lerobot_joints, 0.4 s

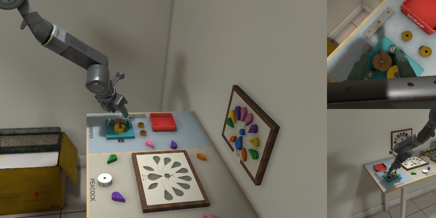R joints -32 48 77 37 29 121, 597 352 73, 27 51 -82, 89 -46 0, 50. Torso joints 410. Camera 771 -696 680, 0 88 -48, 99 5 10
{"j1.pos": -32.1, "j2.pos": 48.0, "j3.pos": 76.9, "j4.pos": 37.0, "j5.pos": 29.0, "j6.pos": 121.0, "grip.pos": 46, "t1.pos": 410.2}

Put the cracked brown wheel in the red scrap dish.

{"j1.pos": -31.8, "j2.pos": 50.8, "j3.pos": 76.8, "j4.pos": 40.3, "j5.pos": 27.0, "j6.pos": 116.9, "grip.pos": 46, "t1.pos": 410.1}
